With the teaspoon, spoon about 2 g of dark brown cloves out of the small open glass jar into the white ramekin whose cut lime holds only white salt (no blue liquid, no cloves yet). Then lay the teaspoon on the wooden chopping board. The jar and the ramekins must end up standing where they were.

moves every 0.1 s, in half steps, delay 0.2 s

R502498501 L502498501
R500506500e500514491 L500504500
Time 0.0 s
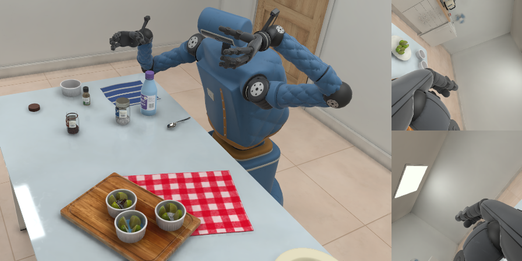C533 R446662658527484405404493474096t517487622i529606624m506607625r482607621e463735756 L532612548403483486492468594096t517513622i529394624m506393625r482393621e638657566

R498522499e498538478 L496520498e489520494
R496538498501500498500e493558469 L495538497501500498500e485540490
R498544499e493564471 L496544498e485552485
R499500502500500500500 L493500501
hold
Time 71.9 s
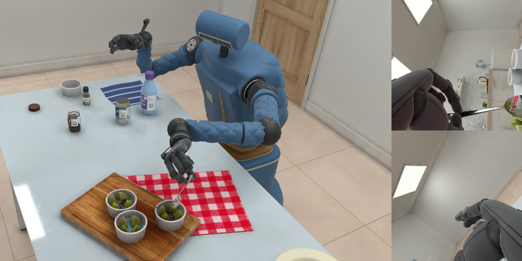C533 R445666658526485405403493475096t517487622i529606623m506607625r482607621e462740753 L512685472554536424553556564000t517465608i524448609m506455565r487458558e578683539

hold
hold
hold
hold
L500498500
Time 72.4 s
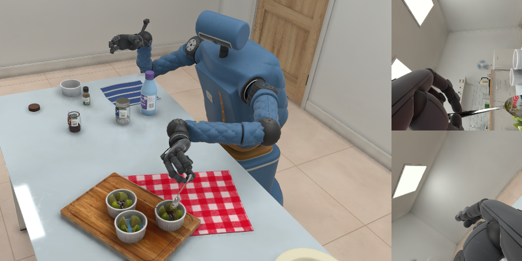C533 R445666658526485405403493475096t517487622i529606623m506607625r482607621e462740753 L512685472554535423553556563000t517465608i524448609m506455565r487458558e578683539

hold
hold
L503498499
hold
hold
hold
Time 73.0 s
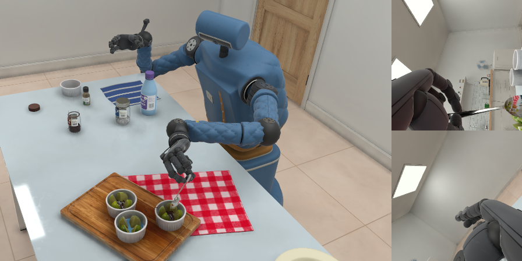C533 R445666658526485405403493475096t517487622i529606623m506607625r482607621e462740753 L512685472554536423553556563000t517465608i524448609m506455565r487458558e577683539

L499496502504500502500
L498496504506498505500
L495496506510496512500
L491496509514494516500
L488494514518492521500
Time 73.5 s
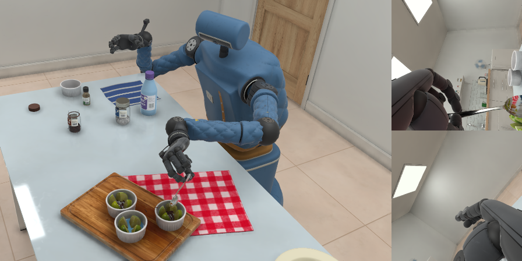C533 R445666658526485405403493475096t517487622i529606623m506607625r482607621e462740753 L511685473553541426550555567000t517465608i524448609m506455565r487458558e576682540

L485494515521492525500
L485494515520492526500e469486508
L485494515520492526500
L484500517523490526500
L482510518523490526500
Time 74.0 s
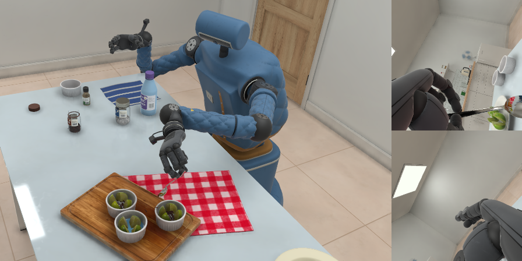C533 R445666658526485405403493475096t517487622i529606623m506607625r482607621e463740753 L506684477546565440533551580000t517465608i524448609m506455565r487458558e569679541

L477518522521492525500
L474526524520492526500
L473532526522492527500
L473536526523492526500
L472536528523490526500
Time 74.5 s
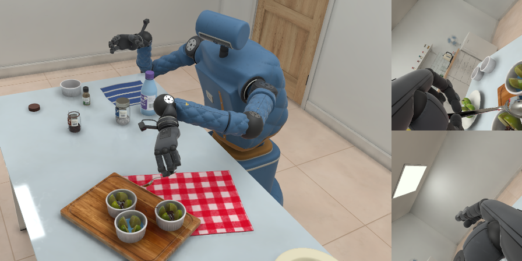C533 R445666658526485405403493475096t517487622i529606623m506607625r482607621e463740754 L499692484532586459515538591000t517465608i524448609m506455565r487458558e562680543

L472536528523490526500
L472536528522492527500e482510504
L472540528522492527500
L473544526522492527500
L474552524523492526500
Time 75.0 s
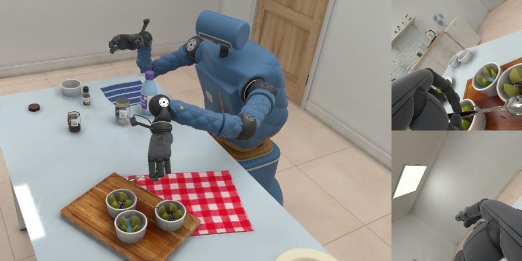C533 R446666658526485405403493475096t517487622i529606623m506607625r482607621e462740754 L489703493512597481499519598000t517465608i524448609m506455565r487458558e558683544

L477560522521492525500
L481564519518492521500
L488560514516494517500
L493552510512494515500
L497542505508496511500
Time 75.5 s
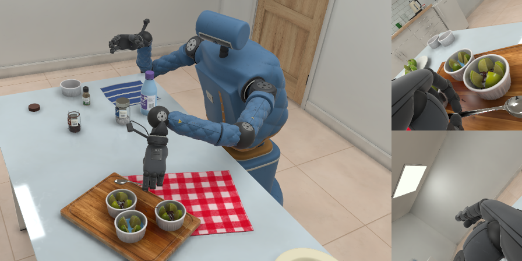C533 R446666658526485405403493475096t517487622i529606623m506607625r482607621e462740754 L482719499492600500490500600000t517465608i524448609m506455565r487458558e558693543

L499530502
L503520499503500504500
L503512499
L503506499
L502504501
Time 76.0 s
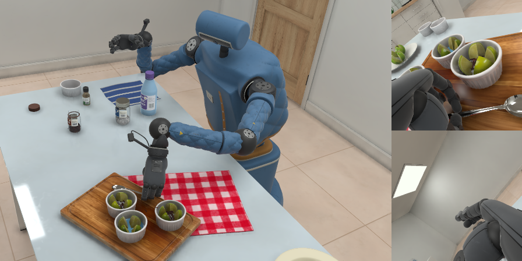C533 R446666658526485405403493475096t517487622i529606623m506607625r482607621e462740753 L482728500486599504488495599000t517465608i524448609m506455565r487458558e561697543

hold
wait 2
Lt501498499i500502499
Lt500499500i500501500
Lt500501500i500499500
Lt500502500i500498500
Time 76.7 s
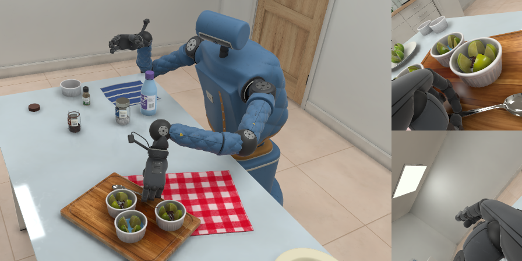C533 R446666658526485405403493475096t517487622i529606623m506607625r482607621e462740753 L482728500486599504488495599000t517465608i524447609m506455565r487458558e561698543

Lt500503500i500497500
Lt500505500i501493500m500500502r500501502
Lt500509501i501489500m500501505r500501505
Lt500506501m500501507r500501505
Lt500503500r500501505
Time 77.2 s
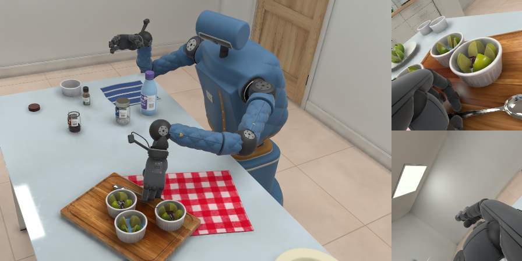C533 R446666658526485405403493475096t517487622i529606623m506607625r482607621e462740753 L482728500486599504488495599004t517469608i525442609m506455566r487459559e561698543

Lm500500504r500501504
L502494501i500499499
L502488501m500500502
L502478501e492484503
L503468499
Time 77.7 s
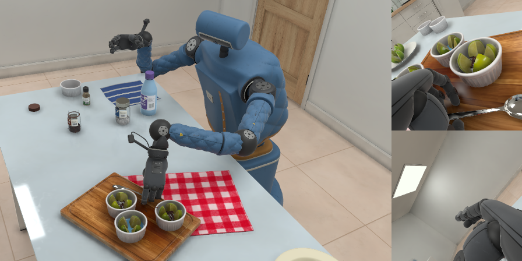C533 R446666658526485405403493475096t517487622i529606623m506607625r482607621e462740753 L482728500486599504488495599012t517473608i526434609m506456574r487460566e561697543

L504452500497500501500t500505500i500494501
L506440505492498503500t500510500i501489501
L508426511486498504500t500513505i501485506
L513418514483498507500t500514508i501488508
L515414515482498509500
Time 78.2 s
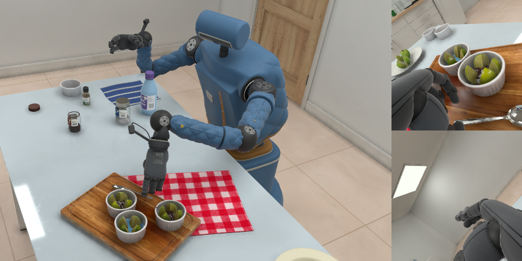C533 R445666658526485405403493475096t517487622i529606623m506607625r482607621e463740754 L482716500485599499488499599023t517480608i526426610m506456575r487460566e561691542

L515414515479496509500i500496504e510472498
L513418514479496509500t500503502
L511424513483498507500
L508440511487498507500
L507460508491498504500
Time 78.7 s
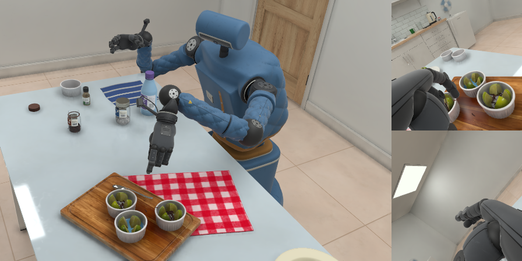C533 R446666658526485405403493475096t517487622i529606623m506607625r482607621e463740754 L485693503477595481484516598041t517492616i527415619m506456575r487460566e564684542

L505478503495500502500
L502490501
hold
hold
hold
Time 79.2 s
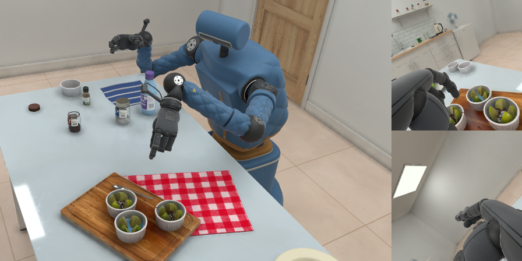C533 R446666658526485405403493475096t517487622i529606623m506607625r482607621e463740753 L486686505475593475483521596041t517493617i527415619m506456575r487460566e564683542

hold
hold
hold
hold
hold
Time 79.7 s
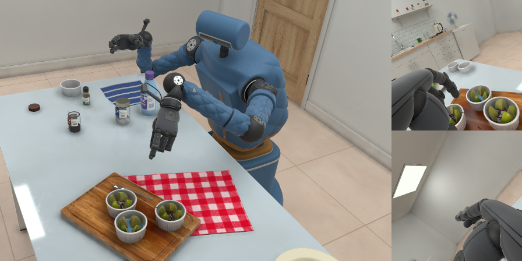C533 R446666658526485405403493475096t517487622i529606623m506607625r482607621e462740753 L486686505475594475483521596041t517493617i527415619m506456575r487460566e564683542

hold
hold
hold
hold
hold
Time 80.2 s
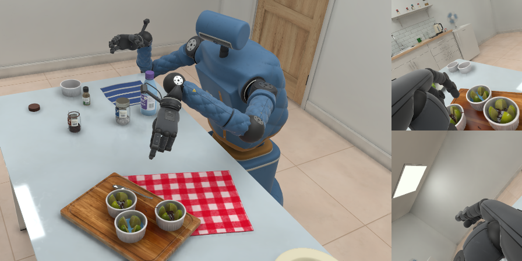C533 R446666658526485405403493475096t517487622i529606623m506607625r482607621e462740753 L486686505475594475483521596041t517493617i527415619m506456575r487460566e564683542

done
